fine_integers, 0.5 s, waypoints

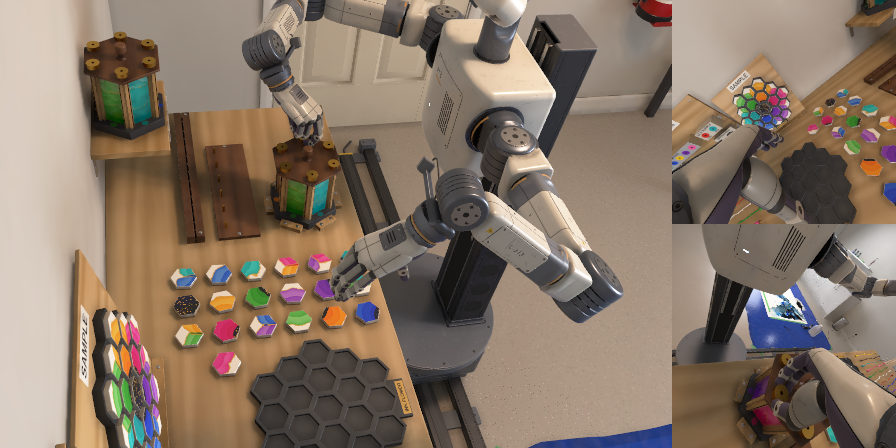R 440 -25 162, 0 -1 -100, -75 66 0, 16, tips 15 31 124, 24 62 124, 5 62 124, -10 40 60, -21 39 55. L 430 499 307, 0 0 -100, -100 0 0, 96, tips 15 12 123, 21 -106 124, 4 -106 125, -13 -107 122, -28 -104 102. Base. Camera 723 1140 1197, -22 -64 -74, -97 21 11
43990,-2550,16223,12960,-28583,104,1570,1537,3125,12369,2401,6228,12449,536,6161,12363,-954,3989,5985,-2071,3940,5453,42973,49864,30683,22200,-22214,-2,9600,1509,1204,12307,2107,-10567,12423,401,-10620,12530,-1250,-10691,12154,-2810,-10438,10221,0,0,0

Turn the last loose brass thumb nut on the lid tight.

43896,-2511,16297,6590,-30675,58,102,1782,5333,11564,2202,5267,12152,575,5372,12072,-1000,4121,5667,-2072,3989,5227,42923,49887,30776,22207,-22216,0,9600,1509,1204,12307,2107,-10567,12423,401,-10620,12530,-1251,-10691,12154,-2810,-10438,10221,2,5,4
